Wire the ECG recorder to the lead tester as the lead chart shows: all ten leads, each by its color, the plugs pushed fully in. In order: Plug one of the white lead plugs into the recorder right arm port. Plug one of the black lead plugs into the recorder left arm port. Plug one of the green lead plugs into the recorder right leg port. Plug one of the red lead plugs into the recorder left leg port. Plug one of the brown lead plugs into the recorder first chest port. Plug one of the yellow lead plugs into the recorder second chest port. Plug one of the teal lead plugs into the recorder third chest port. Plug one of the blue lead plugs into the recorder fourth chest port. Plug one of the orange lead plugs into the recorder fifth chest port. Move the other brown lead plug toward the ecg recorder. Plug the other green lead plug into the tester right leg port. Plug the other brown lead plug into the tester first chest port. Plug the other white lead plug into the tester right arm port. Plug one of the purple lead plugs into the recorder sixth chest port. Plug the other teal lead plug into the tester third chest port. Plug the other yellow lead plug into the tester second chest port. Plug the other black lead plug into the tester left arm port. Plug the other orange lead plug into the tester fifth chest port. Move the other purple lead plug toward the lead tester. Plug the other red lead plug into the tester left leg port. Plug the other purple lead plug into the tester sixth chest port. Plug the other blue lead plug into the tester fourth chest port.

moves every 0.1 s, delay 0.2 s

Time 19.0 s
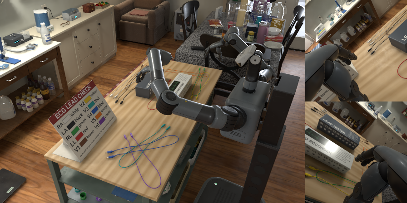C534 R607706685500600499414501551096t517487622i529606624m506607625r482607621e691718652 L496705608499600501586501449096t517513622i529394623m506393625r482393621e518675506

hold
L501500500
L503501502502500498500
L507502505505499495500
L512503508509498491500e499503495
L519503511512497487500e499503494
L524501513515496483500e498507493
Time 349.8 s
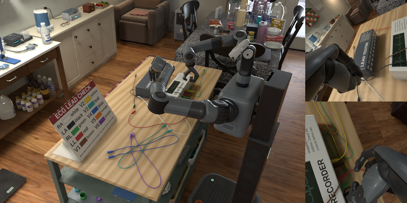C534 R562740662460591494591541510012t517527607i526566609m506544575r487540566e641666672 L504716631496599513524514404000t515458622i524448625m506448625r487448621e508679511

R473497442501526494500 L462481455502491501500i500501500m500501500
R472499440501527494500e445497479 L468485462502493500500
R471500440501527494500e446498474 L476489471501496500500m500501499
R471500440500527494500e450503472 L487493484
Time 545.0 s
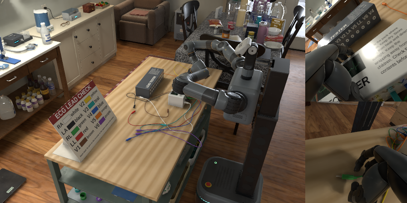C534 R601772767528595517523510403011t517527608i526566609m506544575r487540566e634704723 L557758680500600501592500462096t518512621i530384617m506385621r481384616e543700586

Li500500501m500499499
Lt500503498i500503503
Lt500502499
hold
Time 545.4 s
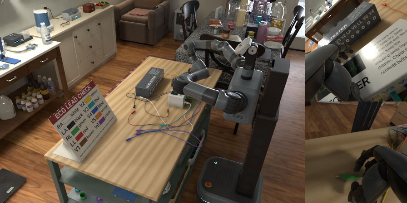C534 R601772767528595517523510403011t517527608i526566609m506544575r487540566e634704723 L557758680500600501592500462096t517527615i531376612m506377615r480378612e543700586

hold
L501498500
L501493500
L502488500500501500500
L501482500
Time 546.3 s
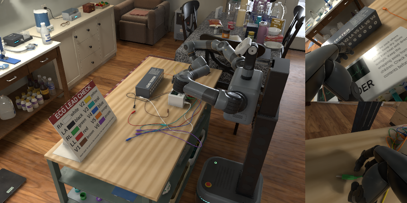C534 R601772767528595517523510403011t517527608i526566609m506544575r487540566e634704723 L558750680500600501592500461096t517528614i531379614m506378615r480378612e543697586

L500476500
L500488500
hold
hold
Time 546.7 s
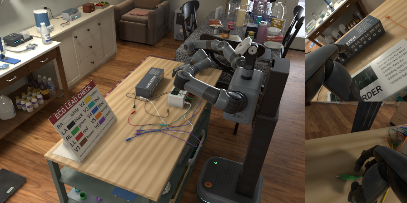C534 R601772767528595517523510403011t517527608i526566609m506544575r487540566e634704723 L558738680500600501592500461096t517528614i531379614m506378615r480378612e544692585

hold
Lt500499501i500502502m500501501
Lt500495503i499506505m500504503r500502502
Lt500489505i499511507m500509506r501507505
Lt500488505i499512507m500511506r501507505
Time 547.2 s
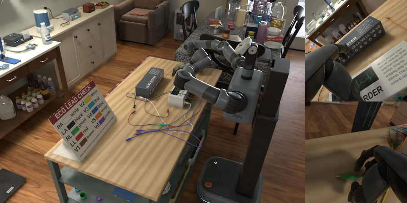C534 R601772767528595517523510403011t517527608i526566609m506544575r487540566e634704723 L558737680500600501592500461096t517528615i531379614m506378615r480378612e544691585

Lt500490504i499510505m500511506r501510506
Lr501508505
Lr501507504
hold
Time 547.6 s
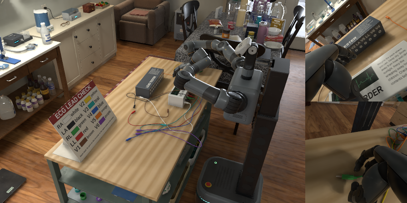C534 R601772767528595517523510403011t517527608i526566609m506544575r487540566e634704723 L558737680500600501592500461096t517516621i529391622m506389622r481386617e544691585

hold
L496486495t500488502i499509501m500506500r501506500
L491473489500501500500
L482467480500504501500t500490501i499507500m500506500
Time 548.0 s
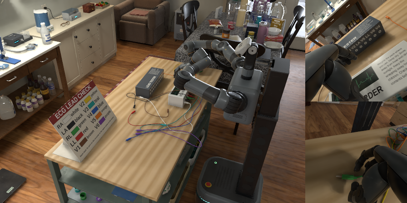C534 R601772767528595517523510403011t517527608i526566609m506544575r487540566e634704723 L558737680500600501592500461096t517513622i529394623m506393624r482393621e544691585

L473467472501507502500t500494500i499506500m500506500r500505500
L463473466502510503500t500494500i499506500m500506500r500505500e487495450
L458481463502512504500t500493500i499507500m500506500r500505500e489499444
L455488462502513504500t500493500i499506500m500505500r500505500
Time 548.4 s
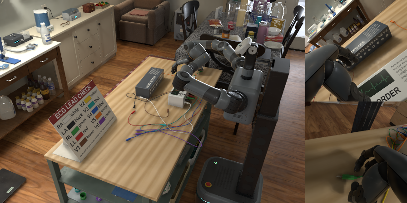C534 R601772767528595517523510403011t517527608i526566609m506544575r487540566e634704723 L551724672499600502590502456081t517500623i528405624m506400624r483399621e541687574

L454493462502513503500t500493500i499506500m500505500r500505500
L453498461502513503500t500494500i499506500m500505500r500505500
L454501462502513504500t500495500i499506500m500505500r500505500
L453501461503513503500t500496500i499506500m500505500r500505500e511508448
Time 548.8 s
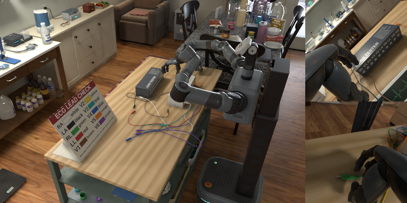C534 R601772767528595517523510403011t517527608i526566609m506544575r487540566e634704723 L531718656493600506579509440066t517492623i527413624m506407624r483406621e537690549

L454501462503512503500t500496500i500505500m500505500r500505500
L455501462503511503500i500505500m500505500r500505500
L457502464503510502500t500497500i500505500m500505500r500505500
L464501469502507501500t500497500i500504500m500505500r500505500
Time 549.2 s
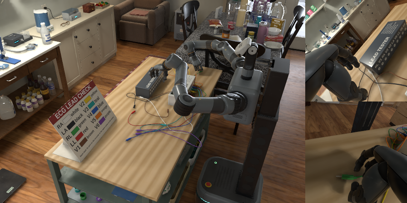C534 R601772767528595517523510403011t517527608i526566609m506544575r487540566e634704723 L511718639490599512566515426053t517487623i527420624m506414624r484412621e541694526

L474501475501505501500t500497500i500505500m500505500r500505500
L486500486t500497500i500504500m500505500r500505500
Lt500497500i500504500m500505500r500505500
Lt500497500i500504500m500505500r500505500
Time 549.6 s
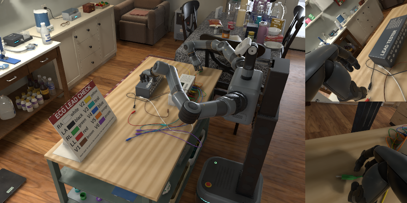C534 R600772767528595517523510403011t517527608i526566609m506544575r487540566e634704723 L495719626489598516556519419044t517483623i526426624m506420624r484419621e546696516

Lt500497500i500504500m500505500r500505500
Lt500497500i500504500m500505500r500505500
Lt499496500i500504500m500505500r500505500
Li500504500m500505500r500505500
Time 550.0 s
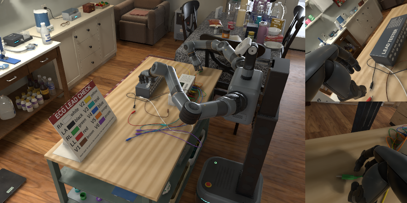C534 R601772767528595517523510403011t517527608i526566609m506544575r487540566e634704723 L494719625489598516555519419035t517480623i526431624m506426624r485425621e546697515

L500500500t500496500i500504500m500505500r500505500
Lt500496500i500504500m500505500r500505500
Lt500496500i500504500m500505500r500505500
Lt500496500i500504500m500505500r500505500
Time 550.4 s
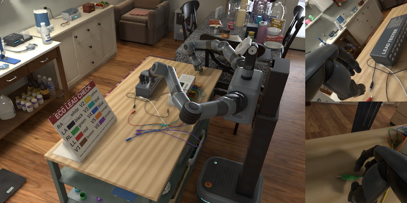C534 R601772767528595517523510403011t517527608i526566609m506544575r487540566e634704723 L494719625489598516556519419026t517476623i525436624m506432624r485431621e546696515

Lt500496500i500504500m500505500r500505500
Lt500496500i500505500m500505500r500505500
Lt500495500i500505500m500505500r500505500
Lt500495500i500505500m500505500r500505500
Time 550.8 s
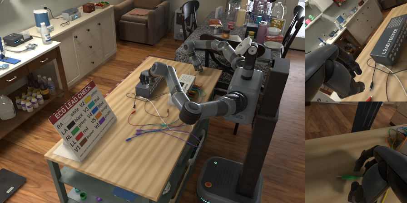C534 R601772767528595517523510403011t517527608i526566609m506544575r487540566e634704723 L494719625489598516556519419016t517471624i525441625m506438624r486437621e546697515

Lt500495500i500505500m500505500r500505500
Lt500495500m500505500r500505500
Lt500495500m500504500r500505500
R502501499500499500500 Lt500495500m500503500
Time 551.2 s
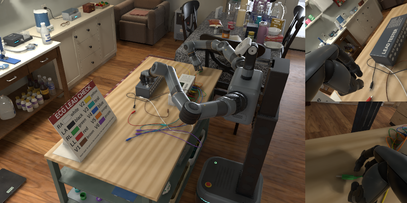C534 R601772767528595517523510403011t517527608i526566609m506544575r487540566e634704723 L494719625489598516556519419004t517466624i524446625m506445625r487443621e546697515

R504503499500497500500 Lt500495500
R505503499500496500500 Lt501495498i500503499m500502499r500501500
R505503499500496500500 Lt502485495i499509497m500504498
R505503499500497500500 Lt503479491i499513495m500506497
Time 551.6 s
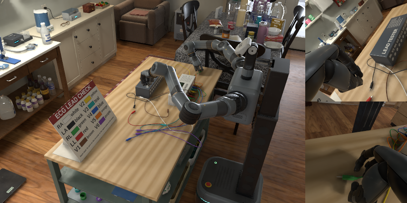C534 R601772767527595517525510404011t517527608i526566609m506544575r487540566e635704723 L494719625489598516556519419000t517461624i524448625m506449625r487448621e546697515

R503504499500498500500 Lt501488496i499508497m500503499
R501504499 Lt501498499i500503499m500501500
R501505500 Lt501500499i500502499m500499500
R500506500 Li500502499m500500499
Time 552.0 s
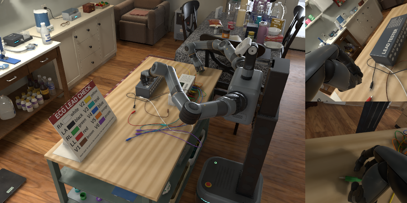C534 R603774767527595519530511405011t517527608i526566609m506544575r487540566e637703724 L494719625489598516556519419000t516457623i524449625m506450624r487448621e546697515

R500506500
R500505500 Lm500501500
R500505500
R500505500
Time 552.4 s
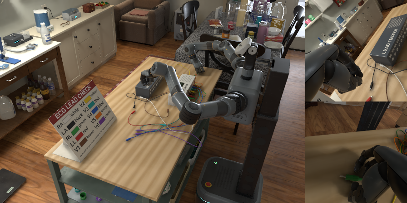C534 R603776767527595519530510405011t517527608i526566609m506544575r487540566e637704724 L494719625489598516556519419000t516460623i524449625m506450624r487448621e546697515

R500505500
R500500500
hold
Ri500501500
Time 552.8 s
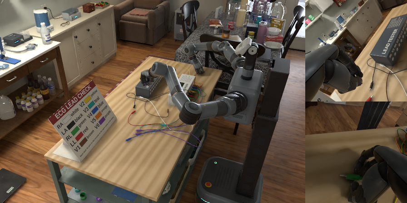C534 R603778766527595519529510405011t517527608i526565608m506544575r487540566e636705724 L494718624489598516556520419000t517460623i524449625m506450624r487448621e546696515

hold
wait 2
Rt500505499i500495500
R500500500499499500500
Rt500504500
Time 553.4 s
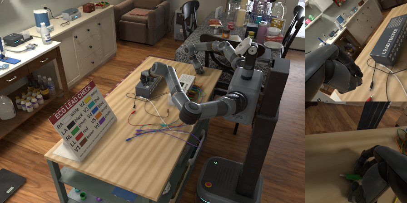C534 R603778767527595519530510405011t517527608i526565609m506544575r487540566e637705724 L494719625489598516556519419000t517460623i524449625m506450624r487448621e546697515

Rt500502500i499495500
hold
Rt500501500i500495500
Rt500503500i500495500
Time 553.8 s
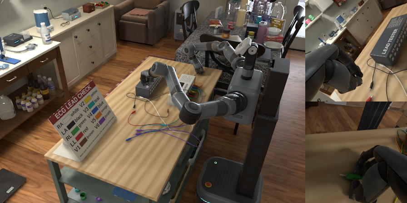C534 R603778767526595518530509405003t517532608i525559609m506544575r487540566e636705724 L494719625489598516556519419000t517460623i524449625m506450624r487448621e546697515

Rt500499500i500499500
R501501500t501504498i500496497m500500499r500500499
Rt502511494i499490493m500500497r500500497
Rt503516492i499486491
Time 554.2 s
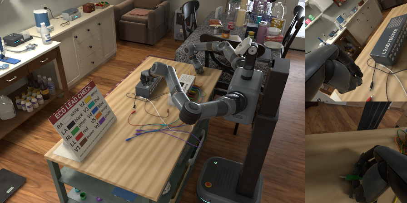C534 R603778767526595518530510405001t517532608i525556609m506544575r487540566e636705724 L494719625489598516556519419000t517460623i524449625m506450624r487448621e546697515

Rm500500497r500500497
Rt503515494m500500497r500500497
Rt502510496i499491495m500500497
Rt502506498i499494497m500500497r500500497
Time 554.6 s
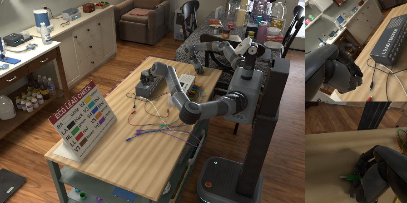C534 R603778767526595518530510405000t516534606i525554608m506544571r487540563e636705724 L494719625489598516556519419000t517460623i524449625m506450624r487448621e546697515

R493497499m500500497
R479490498501498500500m500500497r500501497 Lt500497500
R464482495502494501500m500500497 Lt501496500
R452476490503487502500
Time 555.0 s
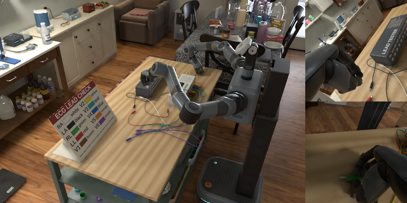C534 R601777766526595518531510405000t516534607i525555609m506544568r487540559e636705723 L494718625489598516556519419000t517460623i524449625m506450624r487448621e546697515

R446472486505481504500m500501498r500501499 Li500503499
R445471482506477506500
R446472477505475507500 Lt500497499i500502499
R448474473505474507500
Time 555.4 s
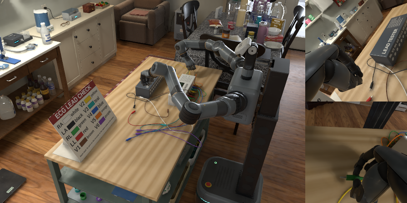C534 R580766762517594528550517415000t516534607i525555609m506544565r487542557e624702720 L494719625489598516556519419000t517459623i524448625m506450624r487448621e546697515

R449476468504472508500t503508497i500493496m500500499r500501499
R452477463503471509500t503509496i499491495
R456479459502470510500t503511495i499490494 Lt501498499i500503499
R460481455501469511500t503513494i499488493e499477492
